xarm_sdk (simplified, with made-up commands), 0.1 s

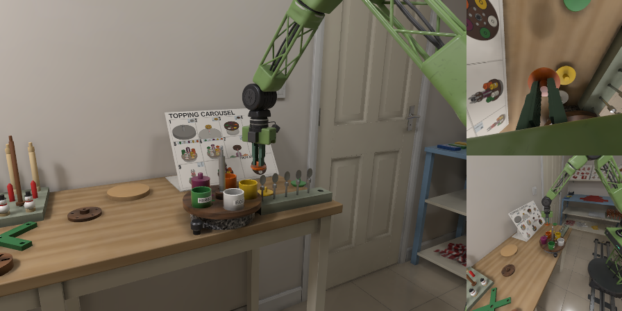R 816 -83 85, 0 0 -100, -100 -8 0, 13. Base. Camera 168 758 376, 66 -72 -23, -74 -67 0
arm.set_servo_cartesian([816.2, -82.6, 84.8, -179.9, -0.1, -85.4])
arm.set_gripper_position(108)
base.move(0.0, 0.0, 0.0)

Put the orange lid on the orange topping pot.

arm.set_servo_cartesian([810.5, -33.0, 105.8, -180.0, 0.1, -85.4])
arm.set_gripper_position(0)
base.move(0.1, 0.2, 0.0)
